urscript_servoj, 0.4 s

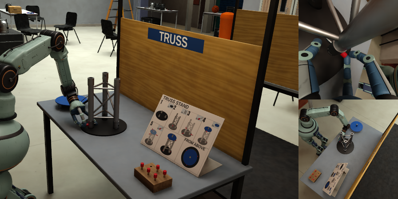R joints -23 60 90 -50 70 -121, 413 15 754, -13 -80 -58, -98 2 19, 47, tips 0 -79 146, 9 5 147, -6 0 146. Torso joints 258. Base. Camera -548 -1310 1484, 70 63 -33, 68 -73 6
servoj([-0.4069, 1.0463, 1.5774, -0.8712, 1.2251, -2.1135])
rq_move(170)
set_thumb([0.000, -0.079, 0.146])
set_index([0.009, 0.005, 0.147])
set_middle([-0.006, 0.000, 0.146])
set_torso([0.258])
set_base([0.000, 0.000, 0.0000])

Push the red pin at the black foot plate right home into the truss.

servoj([-0.4016, 1.0580, 1.5551, -0.8539, 1.2378, -2.1418])
rq_move(169)
set_thumb([0.000, -0.069, 0.143])
set_index([0.006, 0.004, 0.147])
set_middle([-0.008, 0.002, 0.146])
set_base([0.000, 0.000, 0.0002])
